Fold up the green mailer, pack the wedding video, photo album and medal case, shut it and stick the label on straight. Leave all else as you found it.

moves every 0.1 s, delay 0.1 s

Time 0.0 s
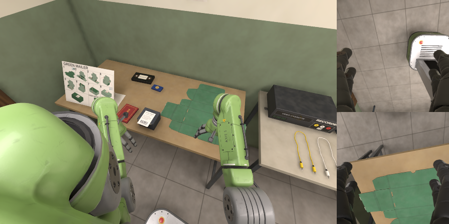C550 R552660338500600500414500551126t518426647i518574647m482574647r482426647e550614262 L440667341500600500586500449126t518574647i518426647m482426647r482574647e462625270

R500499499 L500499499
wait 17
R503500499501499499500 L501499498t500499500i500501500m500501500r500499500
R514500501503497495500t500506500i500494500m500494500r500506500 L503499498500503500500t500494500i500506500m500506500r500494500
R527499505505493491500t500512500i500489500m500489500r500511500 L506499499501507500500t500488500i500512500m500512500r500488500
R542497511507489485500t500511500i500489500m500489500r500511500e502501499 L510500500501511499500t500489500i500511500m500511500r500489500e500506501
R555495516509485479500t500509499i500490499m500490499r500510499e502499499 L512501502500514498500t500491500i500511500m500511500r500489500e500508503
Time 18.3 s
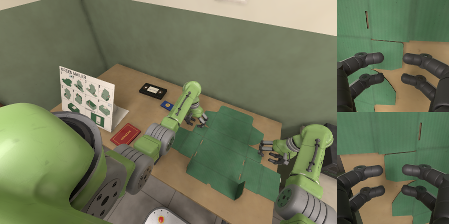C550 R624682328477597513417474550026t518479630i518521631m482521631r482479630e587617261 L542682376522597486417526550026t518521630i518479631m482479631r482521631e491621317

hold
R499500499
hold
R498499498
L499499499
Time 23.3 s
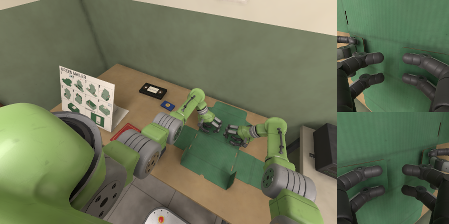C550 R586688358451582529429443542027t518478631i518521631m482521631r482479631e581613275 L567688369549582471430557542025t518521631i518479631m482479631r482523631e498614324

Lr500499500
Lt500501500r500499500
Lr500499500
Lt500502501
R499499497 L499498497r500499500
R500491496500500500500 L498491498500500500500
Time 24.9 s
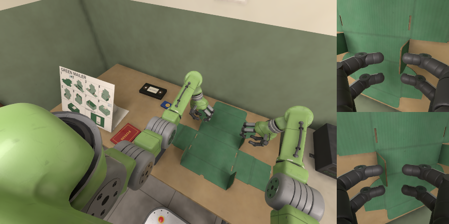C550 R601668344468593520421462548026t519479631i518521631m482521631r482479631e580612267 L547669377532593480421538548025t518521631i518479631m482479631r482521630e492616321

R520501459498500497500 L455501498502500504500
R522502457497500497500 L452502498502500504500
R521504457497499496500 L452504498502500504500
R520508456497499496500 L452507497502500504500
R518513457497500496500 L454512495502500504500
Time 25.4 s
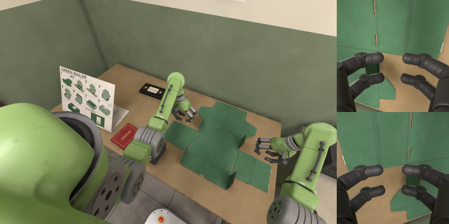C550 R613670322475595516418470549026t519479631i518521631m482521631r482479631e580619255 L522670377526595485418530549025t518521631i518479631m482479631r482521630e481623315

R514518458497500496500 L456518493502500504500
R511520462497500496500 L462520492502501504500
R508519468497500497500 L469520492502501504500
R506516476498500498500 L476517493501500503500
R504512483499500498500 L483512495501500502500
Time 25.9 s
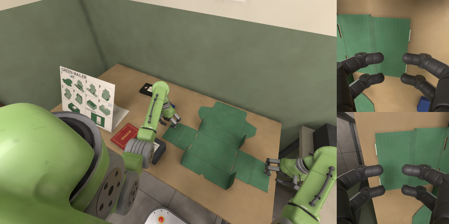C550 R620680302481597511416478550026t519479631i518521631m482521631r482479631e577626243 L502680374520597489417523550025t518521631i518479631m482479631r482521630e473630307

R501507490 L490507496
R500502495 L496502498500500501500
hold
hold
hold
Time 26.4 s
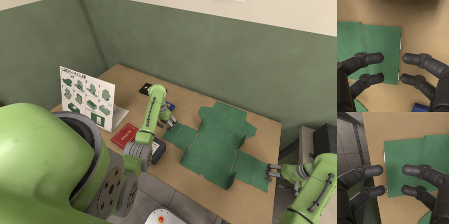C550 R621682299482598511416479550026t519479631i518521631m482521631r482479631e575629240 L498683373518598489416521550025t518521631i518479631m482479631r482521630e471632305

R500507500 L500507498
R499515499 L500515498
R499521499 L501520498
R500522499 L501522498
R499520499 L500520498
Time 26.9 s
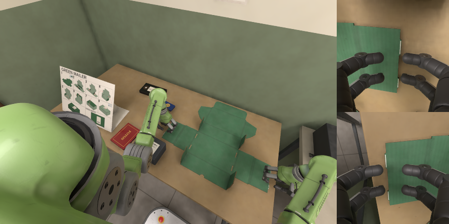C550 R621690299482598511416479550026t519479631i518521631m482521631r482479631e575631240 L498690372518598489416521550025t518521631i518479631m482479631r482521630e471634304

R498515499 L500515498
R496508501 L503508496
R494502503 L506501495
R492501503 L507501494
R492500504t500499500 L507500495r500501501
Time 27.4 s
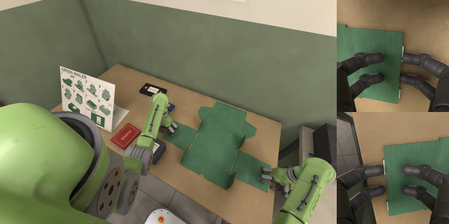C550 R620695300483598511416479550026t519479631i518521631m482521631r482479631e575633240 L500695371518598489416521551026t518521631i518479631m482479631r482520630e472636303

R493500503 L505500496t500499500r500501500
R495500502t500504499 L504500497
R496499501501500502500 L503499498499499498500t500495499
R497497501502500504500t500507498r500502499 L502497498498499496500t500494499r500498500
R497494500503500506500t500508498 L502494498497500494500t500493498r500497499
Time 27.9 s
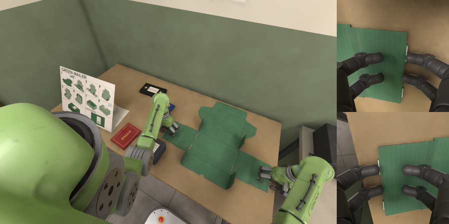C550 R618694300481598511416478550031t519474632i518521631m482521631r482477632e574633240 L501694371518598489416522550031t518526632i518479631m482479631r482523631e472636303

R497491501504500506500t499509497 L502492498496500493500t500491497
R497490501505500507500t499510497r500503499 L502490497496500492500t500490497
R496490501505501508500t500511496r500502499 L503490497495500492500t500489496r500496498
R495490502505501509500t500512495 L504490497495500492500t500488496r500498500
R495491503505500509500t500513494r500499500 L504492496495499492500t500488495r500501500
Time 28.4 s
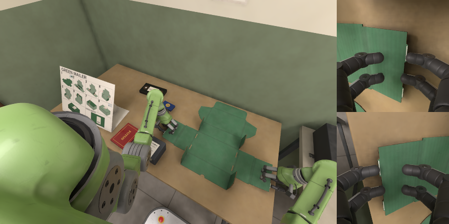C550 R618689300470594518419465548031t518474632i518521631m482521631r482480630e577630240 L501690370530594481420535548031t518526632i518479631m482479631r482520630e470634305

R495496502504500506500t500514495 L504495496497499494500t500487496
R495500502t500513496 Lt500487496
hold
L505503496
Rt501508500
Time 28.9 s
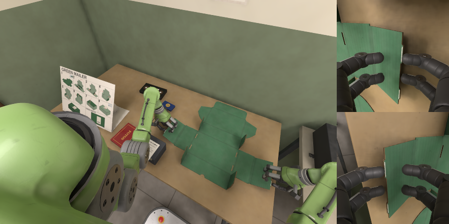C550 R619687301464591521421459546023t518482627i518521631m482521631r482479630e580629240 L501687371535591479422541547024t518520628i518479631m482479631r482521630e469632307

Rt501506501 Lt500492500
Rt501502503i500499500m500499500r500501500 Lt500496502i500501500m500501500r500499501
R493503502501501502500t500496504i500495500m500495500r500505500 L505502496498499498500t500502503i500505500m500505500r500495501
R493502502502501504500t500495504 L505501496497499496500t500503502r500495500
R494500501503501505500i500495500m500495500r500505500 L504500497497499495500t500501501i500505500m500505500r500494500
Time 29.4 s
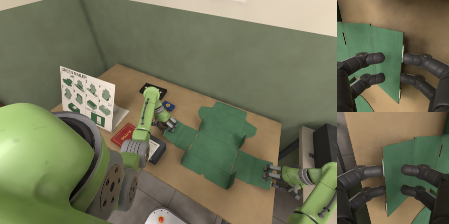C550 R618687301463590521422457546025t519478629i518519631m482519631r482480631e580628240 L501687371536590478422543547025t518522630i518482631m482482631r482520631e469632308

R496499501503501505500i500495500m500495500r500501500 L503499497497500495500i500505500m500505500r500498499
R496499500503501504500i500495500m500495500 L502498497497500495500i500505500m500505500
R497498500503500504500i500495500m500495500r500502499 L502499497497500495500i500505500m500505500
R497498500502500504500i500495500m500495500 L502498498498500496500i500505500m500505500r500498499
R497498500502500503500i500495500m500495500 L502498498499500497500i500505500m500505500
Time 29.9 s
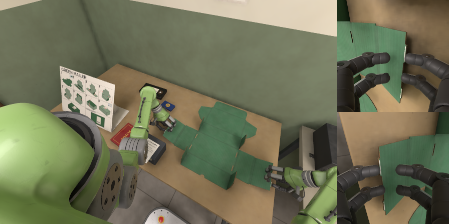C550 R618685301457586526426450544020t519475631i518511631m482511631r482480631e582628239 L502686370543586474426551544019t518524630i518489631m482489631r482521631e467631310

R497497500i500495500m500495500 L502497497499500498500i500505500m500505500
R496496501t500505499i500499499m500499499r500501499 L502496497t500496500i500501499m500501499r500499499
R495495502t500508498i500496497m500496497r500506497 L503495496t500492498i500504497m500504497r500494497
R493494503500501500500 L505494495501500501500
R489492505499500498500 L510492493502500503500
